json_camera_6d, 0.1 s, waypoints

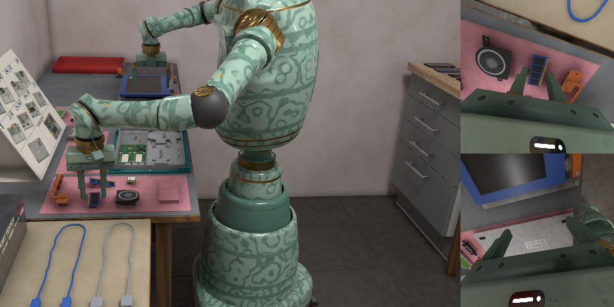R -299 -264 1961, -4 91 41, 99 -1 14, 110. L -340 98 1280, -4 92 39, -98 4 -20, 38. Base. Camera 1446, 5 -92 -40
{"right": {"position": [-0.299, -0.264, 1.961], "rotation": [-0.133, -0.412, 0.902, 0.990, -0.015, 0.139], "gripper": 0.110}, "left": {"position": [-0.340, 0.098, 1.280], "rotation": [0.202, 0.395, -0.896, -0.978, 0.040, -0.203], "gripper": 0.038}, "base": [0.000, 0.000, 0.000]}

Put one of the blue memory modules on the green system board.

{"right": {"position": [-0.299, -0.265, 1.961], "rotation": [-0.131, -0.412, 0.902, 0.990, -0.003, 0.142], "gripper": 0.110}, "left": {"position": [-0.340, 0.102, 1.281], "rotation": [0.202, 0.391, -0.898, -0.978, 0.034, -0.205], "gripper": 0.038}, "base": [0.000, 0.000, 0.000]}
